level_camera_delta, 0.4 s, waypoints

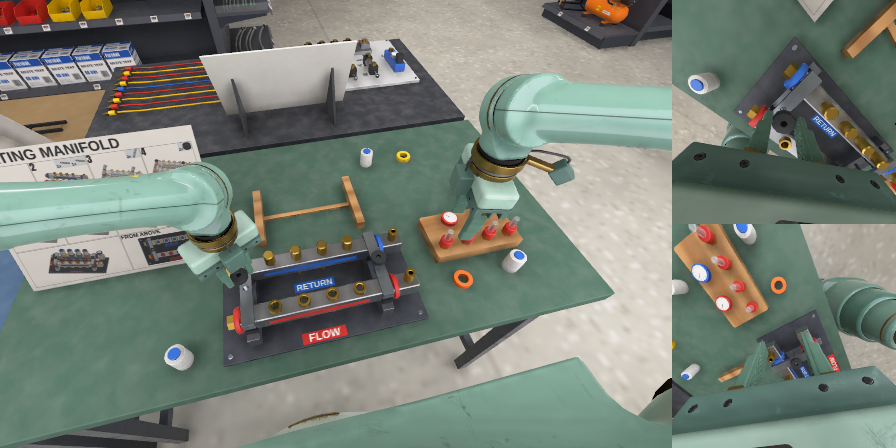R 217 410 323, -1 100 1, -3 1 -100, 48. L -179 494 265, 0 100 0, 73 0 68, 30. Base. Camera 631, 0 79 61, 100 0 0

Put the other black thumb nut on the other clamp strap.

R500500500 L501516498500500500490 B500500500
